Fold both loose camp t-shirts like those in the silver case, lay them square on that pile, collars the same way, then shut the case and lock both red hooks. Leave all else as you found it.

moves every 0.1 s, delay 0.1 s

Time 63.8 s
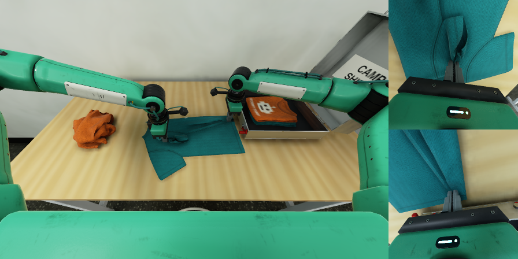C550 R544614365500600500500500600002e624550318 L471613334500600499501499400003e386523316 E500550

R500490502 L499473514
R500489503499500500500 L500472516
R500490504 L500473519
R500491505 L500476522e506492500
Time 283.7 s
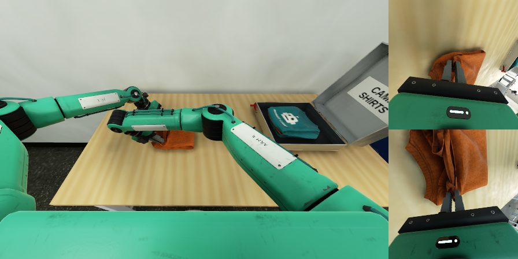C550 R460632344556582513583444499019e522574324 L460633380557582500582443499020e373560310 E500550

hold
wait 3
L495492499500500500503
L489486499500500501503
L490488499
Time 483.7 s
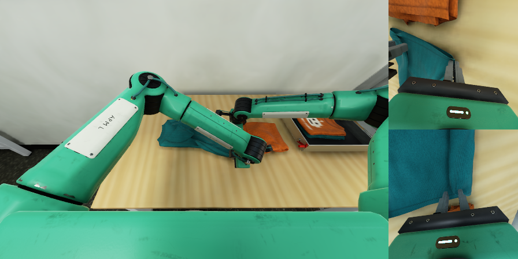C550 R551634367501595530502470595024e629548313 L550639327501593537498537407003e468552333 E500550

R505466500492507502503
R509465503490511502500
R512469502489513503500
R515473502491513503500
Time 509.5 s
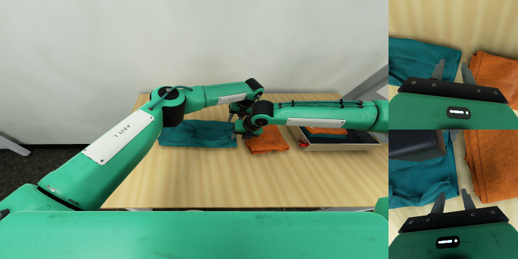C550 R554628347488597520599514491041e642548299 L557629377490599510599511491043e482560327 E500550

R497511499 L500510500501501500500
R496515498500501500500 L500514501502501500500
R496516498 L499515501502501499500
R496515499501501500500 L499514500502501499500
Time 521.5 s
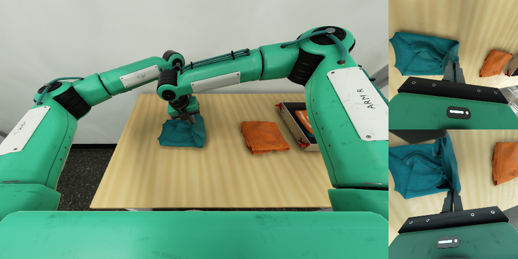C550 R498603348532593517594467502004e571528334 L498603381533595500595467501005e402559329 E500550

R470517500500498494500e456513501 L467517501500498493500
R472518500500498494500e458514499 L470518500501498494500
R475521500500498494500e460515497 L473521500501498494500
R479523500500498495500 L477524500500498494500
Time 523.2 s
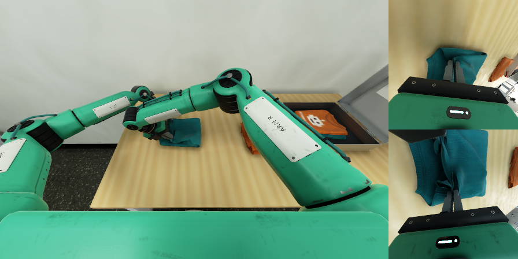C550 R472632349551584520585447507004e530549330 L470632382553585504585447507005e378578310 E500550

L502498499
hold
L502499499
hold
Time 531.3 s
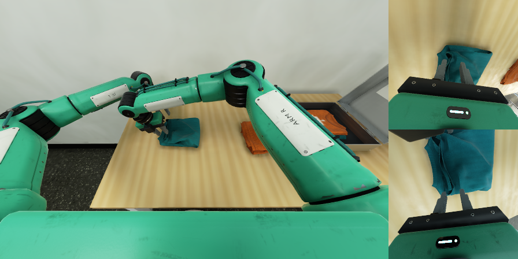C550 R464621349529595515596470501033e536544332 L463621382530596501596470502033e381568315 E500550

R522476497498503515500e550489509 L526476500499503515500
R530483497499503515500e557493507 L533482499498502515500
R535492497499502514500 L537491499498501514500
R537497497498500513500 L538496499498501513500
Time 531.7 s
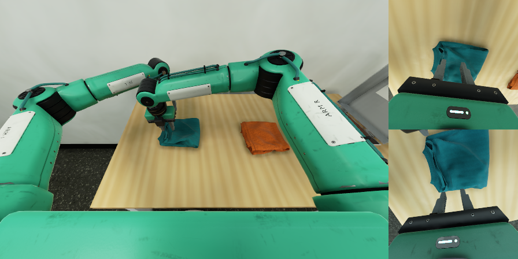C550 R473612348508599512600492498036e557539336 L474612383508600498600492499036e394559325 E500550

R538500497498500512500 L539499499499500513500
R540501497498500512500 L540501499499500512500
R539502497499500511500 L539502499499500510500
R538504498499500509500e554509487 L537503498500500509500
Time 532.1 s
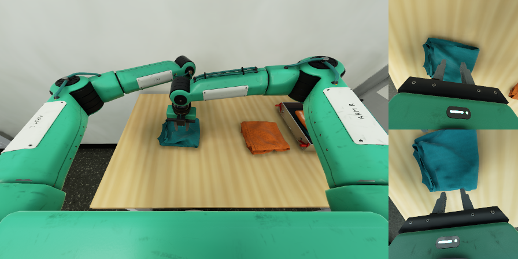C550 R489612347490599510599510498036e583542335 L490612383490599495599510498036e415555333 E500550

R535509498499500508500 L534508498500500509500
R532513498500500507500 L532512498501500508500
R528516498500500505500 L528515498501500506500
R524516498500500504500 L523515498500500504500
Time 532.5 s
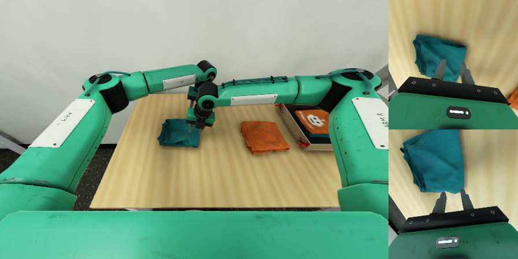C550 R503616347478597509598522498036e604547329 L504616382478597495597522498036e435555336 E500550

R517512498500500503500 L516512499500500503500
R511509499 L511508499
R505504499 L505504499
R501501499500500500500
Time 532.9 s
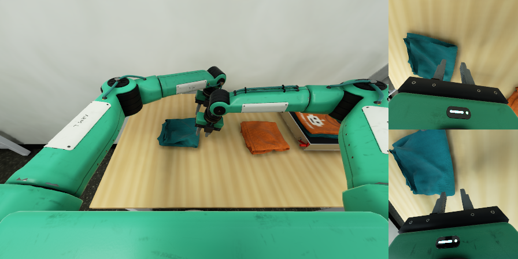C550 R510622347475596509597526498036e613552324 L511621382474596495597526498036e446558336 E500550

hold
hold
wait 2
R498499499 L498499499
R497499499
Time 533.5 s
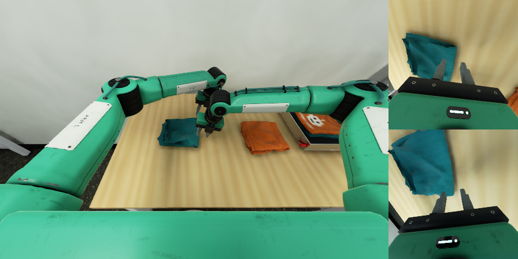C550 R510622347474596509597526498036e614553324 L511622382474596495597526498036e446558336 E500550

L498499499
hold
hold
hold
R496507498 L496507500500501500500
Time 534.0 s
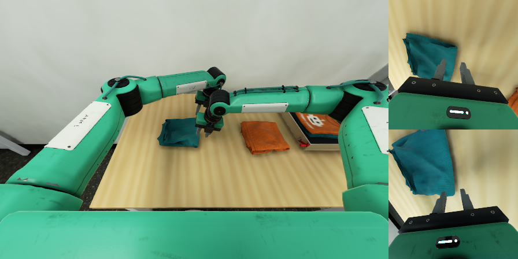C550 R510622347474596509597526498036e614553324 L511622382474596495597526498036e446558336 E500550

R492517497501502500500 L493516501500502500500
R489524497e488513506 L491523501500503500500
R488525497500503500500e488513506 L491525502500503500500
R489524496e486513506 L492523501501503500500
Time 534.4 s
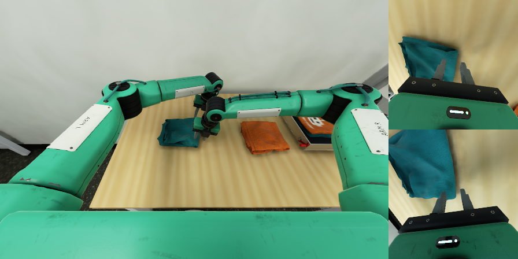C550 R507629346475596510596526496036e611556325 L508629383474596496596526495036e445561336 E500550

R491520496501502500500 L493519501501502500500
R494511497501501500500 L496511500
hold
hold
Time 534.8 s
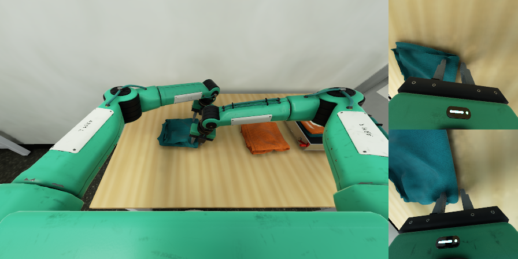C550 R504636345475596511596526493036e607560327 L506636384474596497596526493036e444565336 E500550

R500499499
hold
L499499499
R499500500 L499500499
R499501500 L498501499
R499502499 L498502499
R499502499 L498502499
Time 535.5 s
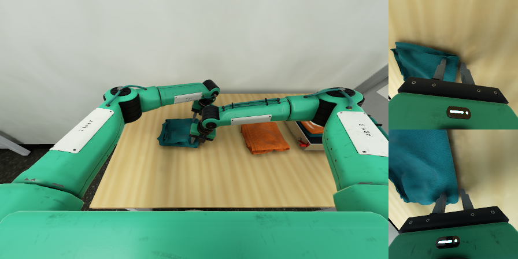C550 R504637345475596511596526493036e607561327 L506637384474596497596526493036e444565336 E500550

R499501499 L499501499
R499501499 L499501499
R499502499 L499502498
R499502500500500500494 L498502498500500500494
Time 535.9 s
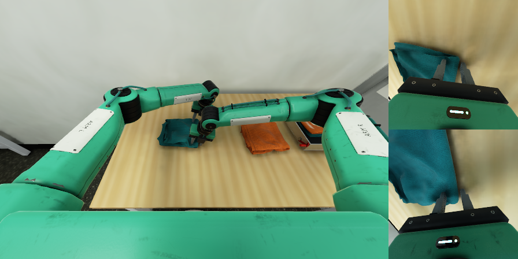C550 R503637345475596511596526493036e607561327 L506638384474596497596526493036e444566336 E500550

R498502500 L498502499
R498501499500500500489 L498501499500500500495
R498501499 L498501499500500500492
R498500499500500500490 L498500499500500500490
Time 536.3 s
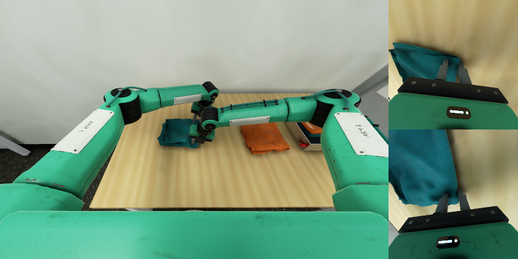C550 R503638345475596511596526493025e606562327 L505639384473596497596526493026e443567336 E500550

R498500499500500500490 L498500499500500499495
R498501499500500499496 L497501499500500499495
L497501500500500500500
R498501499
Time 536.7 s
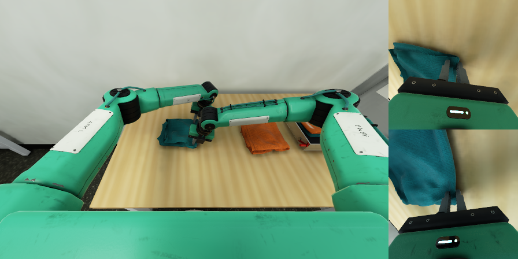C550 R502638345475596511596526493014e605562328 L505639384474596497596526493018e442567336 E500550

L498501499500500500493
R499501499500500500500 L498501499500500500493
R499499499 L499499499500500500504
hold
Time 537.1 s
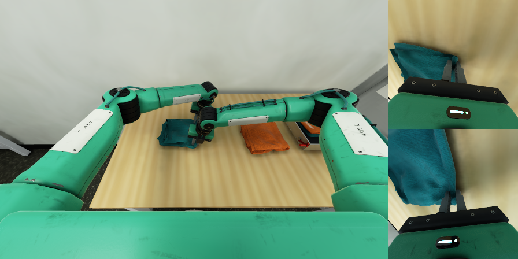C550 R502638345475596511596526493014e605562328 L505638384473596497596526493010e442566336 E500550

hold
hold
R499500499
R499500499500500500493 L499500500500500500493
R499500499500500500493 L499500500500500500493
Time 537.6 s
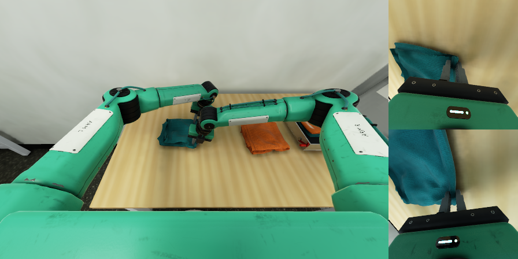C550 R502638345475596511596526493014e605562328 L505638384473596497596526493014e442566336 E500550

R500501499500500500495 L499500499500500500495
R500502499500500499495 L499500499500500500495
L500501499
hold
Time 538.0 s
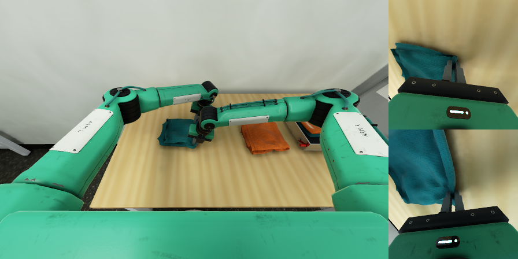C550 R502638345475596511596526493008e605562328 L505638384473596497596527493008e443566336 E500550

R500502500500500500500
hold
hold
R498497499500500499500 L498496498500500499500
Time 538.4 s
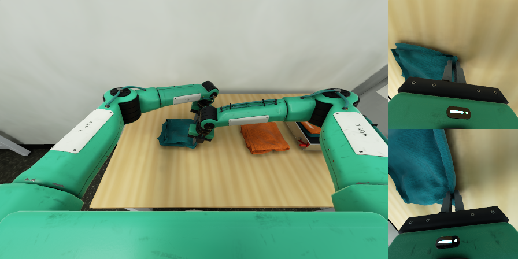C550 R502638346475596511596526493008e605562328 L505638384473596497596527493008e443566336 E500550

R496492499500500498500 L496491498500500498500
R494485499 L494484499500500497500
R492478500500501497500 L493477499499500497500
R490470499500501496500 L490470499499500496500
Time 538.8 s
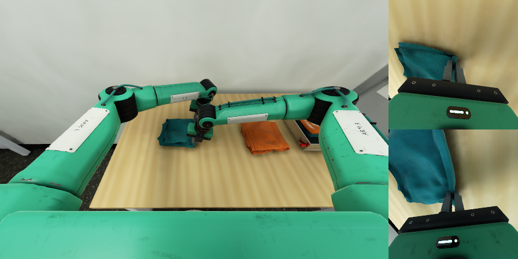C550 R501635345476597511597525493007e604560328 L504635384475597497597524493007e439564336 E500550

R487467499499500496500e482477508 L489466499499500495500
R486464500499500496500 L487465500499500495500
R486464500499500495500 L486464500499500495500
R485464500500499494500 L484464500500500495500
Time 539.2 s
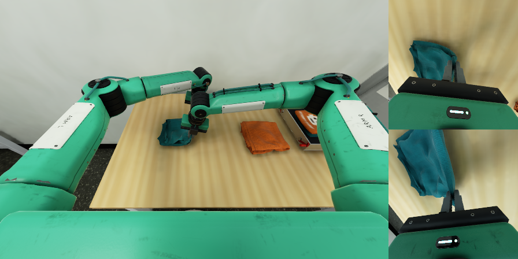C550 R496621346482598510598519493007e597551331 L499621384482598496598518493007e431558336 E500550

R484464501500499494500 L484464501500499494500
R484463501500499494500 L484464501499499494500
R486463502499499494500e476477503 L485463502499499494500
R490463502499499495500e479477501 L489464502499500495500
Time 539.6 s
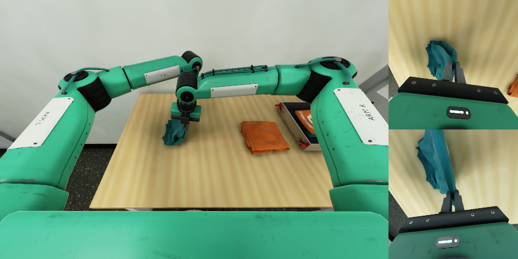C550 R490606346491599509599510494007e588541334 L493606385490599496599510494007e421552335 E500550

R494463502500500495500e484477499 L493464502500500495500
R498463503500500495500e488480498 L497463503500499495500
R500462504500499496500e491480497 L500462505500499495500
R503462506500499496500e493480496 L502462507499499496500
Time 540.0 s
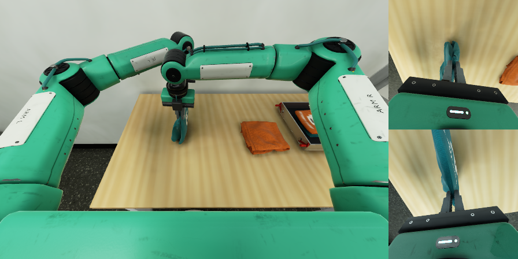C550 R487591348498600509600502494007e581531333 L489591386498600495600502495007e416546333 E500550

R505462508500499496500e493481496 L504462508500499496500
R505463509500499496500e493483496 L505462509500499496500
R506464509500499496500e494482495 L504464510500499496500
R509466510500499496500 L506467510500499496500
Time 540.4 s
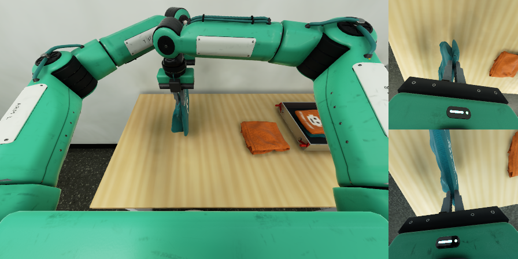C550 R488575352504600508600496496007e578522331 L490575390504600495600496496007e419539333 E500550

R511468511500499496500 L509468510500500497500
R513473511500499497500 L511473510500499497500
R513478509500499498500 L512478509
R511484507500500498500 L510484507501499498500
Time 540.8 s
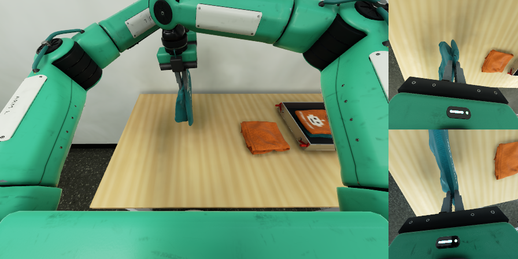C550 R492562357509599508600491497007e578516329 L493562395509599494600491497007e426532333 E500550

R507489504 L507488504
R503494502 L503493502
R501497500
hold
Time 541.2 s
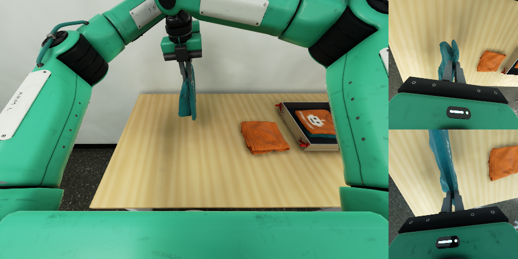C550 R496557359511599508599490497007e578514328 L496557398511599495599489498007e431529333 E500550

hold
hold
hold
R501499498 L501499498
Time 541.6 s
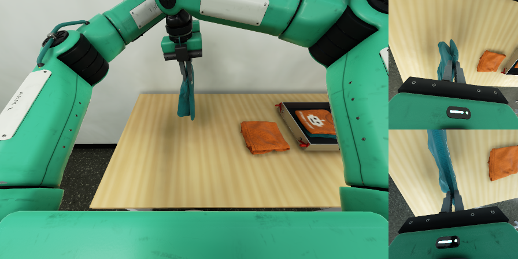C550 R496557359511599508599490497007e579514328 L496557398511599495599489498007e432529333 E500550

hold
hold
hold
hold
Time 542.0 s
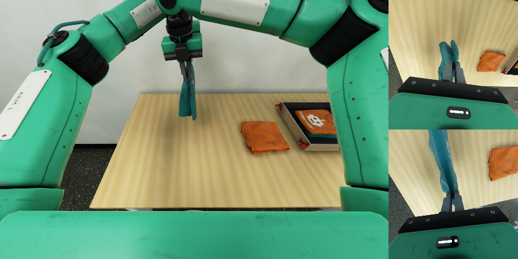C550 R496557359511599508599490497007e579514328 L497557398511599495599489498007e432529333 E500550

hold
hold
hold
B500499500
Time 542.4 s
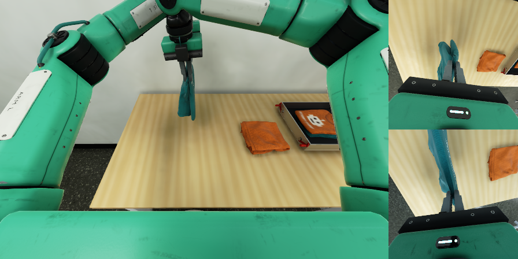C550 R496557359511599508599490497007e579514328 L497557398511599495599489498007e432529333 E500550

B500495500
R500499499500499500500 B500488500
R502499499 B500480500
R504499498500500500500 B500472500
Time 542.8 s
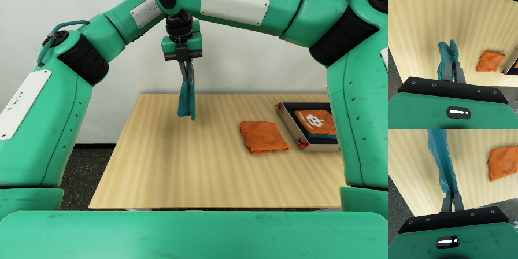C550 R496557359511599508599489498007e580514328 L497557398511599495599489498007e433529333 E500550

B500465500
B500459501
R501499499 B500453501
B500447500
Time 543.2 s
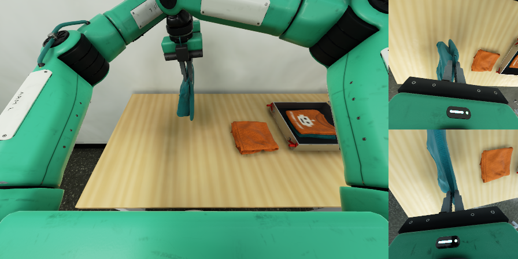C550 R496557359511599508599489498007e579514328 L497557398511599495599489498007e432529333 E500550

B500442500
B500438501
B500434501
B500431500
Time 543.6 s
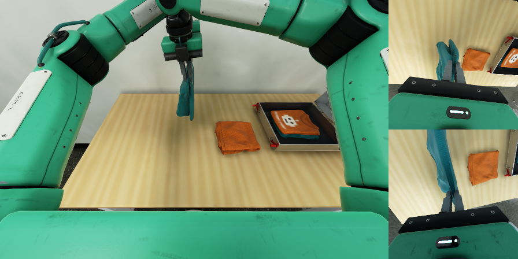C550 R496557359511599508599489498007e579514328 L497557398511599495599489498007e432529333 E500550

B500429500
B500427501
B500426501
B500426501
